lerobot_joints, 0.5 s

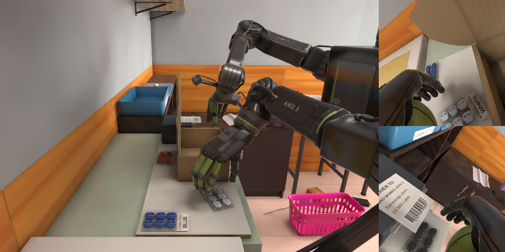R joints 114 27 -121 108 -92 99 -17, 454 -200 76, 10 0 -99, 6 -100 1, 76, tips 15 4 125, 21 97 126, 4 94 125, -12 97 122, -28 97 106. L joints 81 44 -84 120 47 -97 92, 477 174 65, 0 1 -100, -94 -35 0, 68, tips 15 -6 124, 21 -88 126, 4 -89 125, -12 -89 122, -27 -89 109. Torso joints 373. Base. Camera 548 682 384, -1 -94 -34, -100 1 1
{"right_j1.pos": 113.5, "right_j2.pos": 26.6, "right_j3.pos": -121.5, "right_j4.pos": 108.2, "right_j5.pos": -92.2, "right_j6.pos": 98.9, "right_j7.pos": -16.5, "right_grip.pos": 79, "right_thumb_x.pos": 15.0, "right_thumb_y.pos": 4.4, "right_thumb_z.pos": 125.5, "right_index_x.pos": 20.7, "right_index_y.pos": 97.0, "right_index_z.pos": 126.2, "right_middle_x.pos": 4.1, "right_middle_y.pos": 94.4, "right_middle_z.pos": 125.4, "right_ring_x.pos": -12.4, "right_ring_y.pos": 96.8, "right_ring_z.pos": 121.7, "right_little_x.pos": -28.0, "right_little_y.pos": 96.8, "right_little_z.pos": 106.2, "left_j1.pos": 81.4, "left_j2.pos": 44.4, "left_j3.pos": -83.9, "left_j4.pos": 120.2, "left_j5.pos": 47.3, "left_j6.pos": -96.6, "left_j7.pos": 92.3, "left_grip.pos": 71, "left_thumb_x.pos": 15.2, "left_thumb_y.pos": -5.5, "left_thumb_z.pos": 124.1, "left_index_x.pos": 21.0, "left_index_y.pos": -88.0, "left_index_z.pos": 125.9, "left_middle_x.pos": 4.1, "left_middle_y.pos": -88.9, "left_middle_z.pos": 125.4, "left_ring_x.pos": -12.5, "left_ring_y.pos": -89.0, "left_ring_z.pos": 121.6, "left_little_x.pos": -26.9, "left_little_y.pos": -89.2, "left_little_z.pos": 109.2, "t1.pos": 372.9, "forward.pos": 0.0, "left.pos": 0.0, "turn_left.pos": 0.0}

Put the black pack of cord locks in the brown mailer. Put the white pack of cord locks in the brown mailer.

{"right_j1.pos": 112.5, "right_j2.pos": 26.1, "right_j3.pos": -122.9, "right_j4.pos": 106.7, "right_j5.pos": -91.9, "right_j6.pos": 97.7, "right_j7.pos": -14.2, "right_grip.pos": 87, "right_thumb_x.pos": 15.1, "right_thumb_y.pos": -2.5, "right_thumb_z.pos": 124.5, "right_index_x.pos": 20.7, "right_index_y.pos": 95.4, "right_index_z.pos": 125.6, "right_middle_x.pos": 4.1, "right_middle_y.pos": 96.2, "right_middle_z.pos": 125.3, "right_ring_x.pos": -12.5, "right_ring_y.pos": 96.6, "right_ring_z.pos": 121.7, "right_little_x.pos": -28.1, "right_little_y.pos": 97.3, "right_little_z.pos": 106.1, "left_j1.pos": 81.2, "left_j2.pos": 44.4, "left_j3.pos": -83.9, "left_j4.pos": 120.2, "left_j5.pos": 47.2, "left_j6.pos": -96.5, "left_j7.pos": 92.3, "left_grip.pos": 71, "left_thumb_x.pos": 15.1, "left_thumb_y.pos": -5.5, "left_thumb_z.pos": 124.0, "left_index_x.pos": 20.9, "left_index_y.pos": -87.3, "left_index_z.pos": 125.7, "left_middle_x.pos": 4.0, "left_middle_y.pos": -88.9, "left_middle_z.pos": 125.3, "left_ring_x.pos": -12.5, "left_ring_y.pos": -88.8, "left_ring_z.pos": 121.6, "left_little_x.pos": -27.1, "left_little_y.pos": -90.8, "left_little_z.pos": 109.1, "t1.pos": 373.0, "forward.pos": 0.0, "left.pos": -0.1, "turn_left.pos": 0.0}
